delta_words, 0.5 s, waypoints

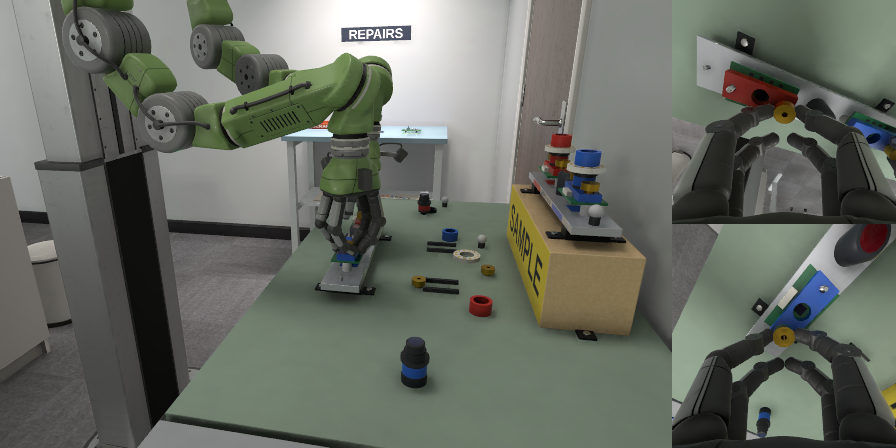R 21 282 711, 1 100 -1, 87 0 49, 19, tips 19 -17 147, 18 18 147, -18 8 143, -18 -8 143. L 33 281 889, -12 99 -1, 14 0 -99, 20, tips 18 18 146, 18 -18 147, -18 -13 145, -18 12 145. Base. Camera 366, -1 33 95, 100 2 0

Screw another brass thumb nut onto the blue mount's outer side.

R left 20 away 2 cw 68 close 14t500503499i500495499m500506502r500494502 L right 9 away 17 cw 69 close 16t500492497i500511496m500505498r500495498 B500500500
